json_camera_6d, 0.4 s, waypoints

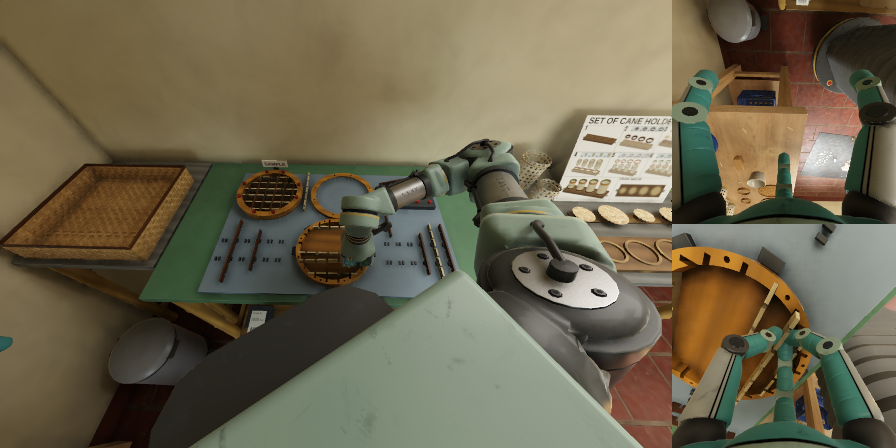R 60 107 656, 5 55 83, -1 84 -55, 1, tips 0 -10 147, 5 5 146, -6 5 145. L -516 190 267, 0 61 80, 86 -40 31, 142, tips 0 82 147, 71 -41 147, -71 -41 147. Base. Head -30 53. Camera 645, 0 -60 -80
{"right": {"position": [0.060, 0.107, 0.656], "rotation": [0.999, -0.019, -0.043, -0.007, 0.836, -0.549], "gripper": 0.001, "thumb": [0.000, -0.010, 0.147], "index": [0.005, 0.005, 0.146], "middle": [-0.006, 0.005, 0.145]}, "left": {"position": [-0.516, 0.190, 0.267], "rotation": [-0.507, -0.686, 0.522, 0.862, -0.403, 0.307], "gripper": 0.142, "thumb": [0.000, 0.082, 0.147], "index": [0.071, -0.041, 0.147], "middle": [-0.071, -0.041, 0.147]}, "base": [0.000, 0.000, 0.000], "head": [-0.531, 0.919]}

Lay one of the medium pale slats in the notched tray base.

{"right": {"position": [0.061, 0.109, 0.658], "rotation": [1.000, 0.007, -0.007, -0.010, 0.836, -0.549], "gripper": 0.002, "thumb": [0.000, 0.006, 0.139], "index": [-0.010, -0.006, 0.134], "middle": [0.008, -0.005, 0.135]}, "left": {"position": [-0.515, 0.190, 0.267], "rotation": [-0.506, -0.687, 0.521, 0.862, -0.402, 0.307], "gripper": 0.142, "thumb": [0.000, 0.082, 0.147], "index": [0.071, -0.041, 0.147], "middle": [-0.071, -0.041, 0.147]}, "base": [0.000, 0.000, 0.001], "head": [-0.530, 0.919]}
